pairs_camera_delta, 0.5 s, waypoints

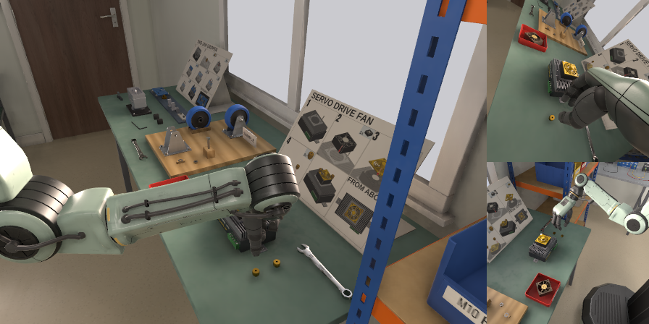R 27 165 701, 0 86 51, 6 -51 86, 24, tips 20 35 149, 31 77 150, 8 77 150, -13 48 80. Camera 592, 0 -86 -50

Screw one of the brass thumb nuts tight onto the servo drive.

position x=+1 y=+70 z=+32 rotation rx=-0.2 ry=-2.2 rz=-1.5 grip=+1 thumb thumb_x=+0 thumb_y=+0 thumb_z=+0 middle middle_x=+0 middle_y=+0 middle_z=+0 ring ring_x=+0 ring_y=+0 ring_z=+0
